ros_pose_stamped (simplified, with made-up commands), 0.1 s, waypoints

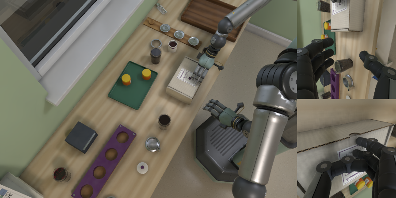R 405 126 87, -9 50 -86, -34 80 50, 0, tips 0 22 110, 23 26 146, 0 19 143, -23 23 147. L 205 256 177, 81 0 -58, -57 -17 -80, 50, tips 0 35 145, 23 -33 146, 0 -33 147, -23 -33 147. Base. Camera 58 777 1288, 32 -27 -91, -65 -76 0
right_pose: {position: {x: 0.4048, y: 0.1259, z: 0.0872}, orientation: {x: -0.180, y: 0.948, z: 0.264, w: 0.002}}
right_gripper: {position: 0.0000}
right_thumb: {thumb_x: 0.0000, thumb_y: 0.0222, thumb_z: 0.1102}
right_index: {index_x: 0.0230, index_y: 0.0259, index_z: 0.1459}
right_middle: {middle_x: 0.0000, middle_y: 0.0192, middle_z: 0.1431}
right_ring: {ring_x: -0.0230, ring_y: 0.0232, ring_z: 0.1471}
left_pose: {position: {x: 0.2047, y: 0.2561, z: 0.1766}, orientation: {x: -0.679, y: 0.573, z: -0.350, w: 0.295}}
left_gripper: {position: 0.0496}
left_thumb: {thumb_x: 0.0000, thumb_y: 0.0347, thumb_z: 0.1449}
left_index: {index_x: 0.0230, index_y: -0.0325, index_z: 0.1465}
left_middle: {middle_x: 0.0000, middle_y: -0.0326, middle_z: 0.1467}
left_ring: {ring_x: -0.0230, ring_y: -0.0329, ring_z: 0.1467}
base: {forward: 0.0000, left: 0.0000, turn_left: 0.000}

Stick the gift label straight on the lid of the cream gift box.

right_pose: {position: {x: 0.4348, y: 0.1377, z: 0.0904}, orientation: {x: -0.178, y: 0.948, z: 0.262, w: 0.000}}
right_thumb: {thumb_x: 0.0000, thumb_y: 0.0220, thumb_z: 0.1109}
right_index: {index_x: 0.0230, index_y: 0.0254, index_z: 0.1459}
right_middle: {middle_x: 0.0000, middle_y: 0.0180, middle_z: 0.1438}
right_ring: {ring_x: -0.0230, ring_y: 0.0226, ring_z: 0.1467}
left_pose: {position: {x: 0.2047, y: 0.2563, z: 0.1766}, orientation: {x: -0.684, y: 0.573, z: -0.346, w: 0.290}}
left_gripper: {position: 0.0498}
left_thumb: {thumb_x: 0.0000, thumb_y: 0.0344, thumb_z: 0.1448}
left_index: {index_x: 0.0230, index_y: -0.0324, index_z: 0.1464}
left_middle: {middle_x: 0.0000, middle_y: -0.0325, middle_z: 0.1467}
left_ring: {ring_x: -0.0230, ring_y: -0.0328, ring_z: 0.1466}
base: {forward: 0.0002, left: -0.0005, turn_left: 0.000}
